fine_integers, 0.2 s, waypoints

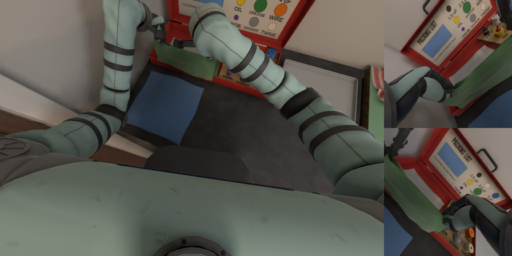R 484 8 141, -1 0 -100, 98 -21 -1, 1, tips 11 39 101, 19 48 106, 4 55 105. L 534 183 142, -1 0 -100, -98 21 1, 0, tips 10 -38 103, 19 -43 106, 3 -53 104. Base. Head 8 66. Camera 111 11 548, 29 5 -96, 14 -99 -1
48381,769,14098,-24374,-19656,123,52,1088,3875,10133,1850,4842,10573,390,5532,10523,53375,18331,14245,19689,-24399,-69,0,982,-3827,10289,1868,-4337,10589,343,-5312,10397,0,0,0,1399,11515

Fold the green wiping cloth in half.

48304,685,14147,-24371,-19665,105,0,1644,6098,8880,1589,2560,9409,402,4457,10083,53355,18280,14285,19705,-24408,-72,0,1671,-6585,8678,1481,-2049,9371,329,-4586,10097,-23,-16,0,1404,11512
